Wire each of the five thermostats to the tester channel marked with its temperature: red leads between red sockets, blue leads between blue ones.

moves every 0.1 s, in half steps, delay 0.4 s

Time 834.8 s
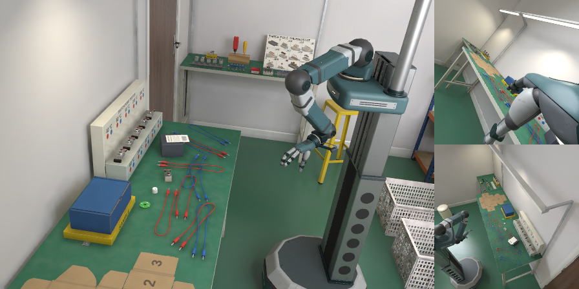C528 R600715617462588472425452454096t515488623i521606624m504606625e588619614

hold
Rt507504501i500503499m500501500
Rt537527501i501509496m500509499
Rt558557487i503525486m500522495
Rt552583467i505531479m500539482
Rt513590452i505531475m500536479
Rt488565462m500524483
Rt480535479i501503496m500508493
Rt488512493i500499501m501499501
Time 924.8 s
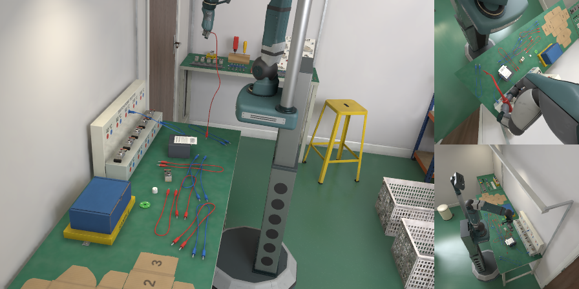C528 R497608741491572569490568427000t519536605i519557607m507545563e569541669

hold
hold
hold
Rt500511494
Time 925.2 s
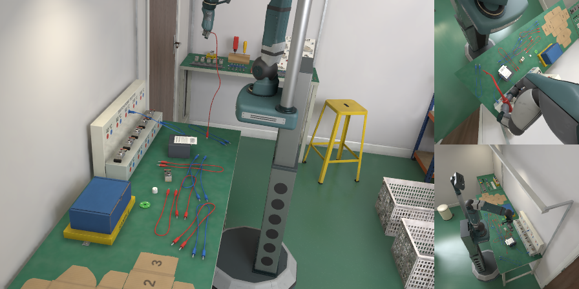C528 R497608741491572569490568427000t519536605i519557607m507545563e569541669

hold
hold
hold
hold
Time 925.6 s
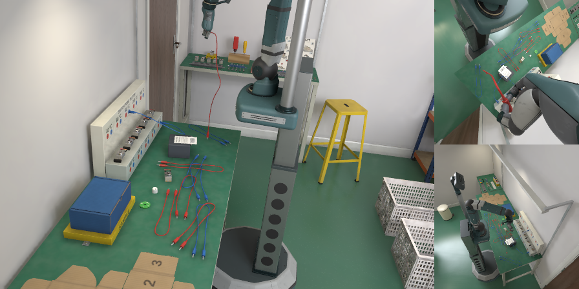C528 R497608741491572569490568427000t519536605i519557607m507545563e569541669

hold
hold
hold
R502512515500504500500
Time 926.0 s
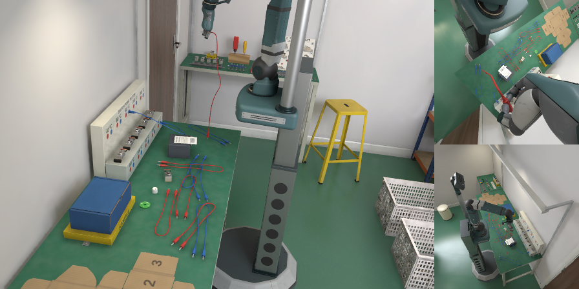C528 R497608741491572569490568427000t518536605i519557607m507545563e569541669

R503526531500508500500
R502542546500510500500
R503550554500512500500
R507566564500514500500t500513493i502487492
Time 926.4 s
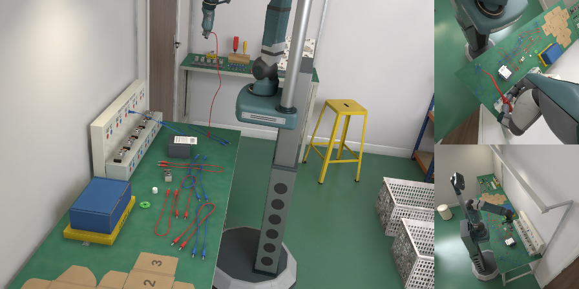C528 R497609742491572569490568428000t518536605i519557607m507545563e569541669

R504580571500514500500t501515492i503485490
R497602568500512500500t502518490i503483488
R489618561501508502500t504520488i502481486
R483630548t505522486i504479484
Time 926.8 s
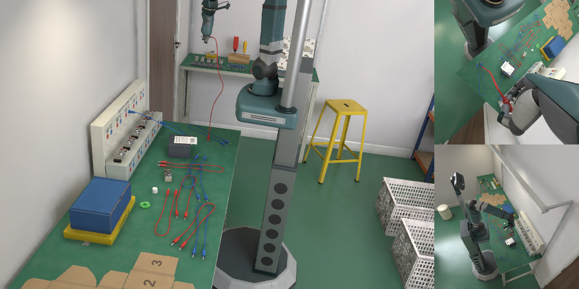C528 R498617751497572569484568428000t518536605i519557607m507545563e564541674

R477632535t505524484i505477482
R473634524
R467636516501496502500
R459634506501492502500t506523485
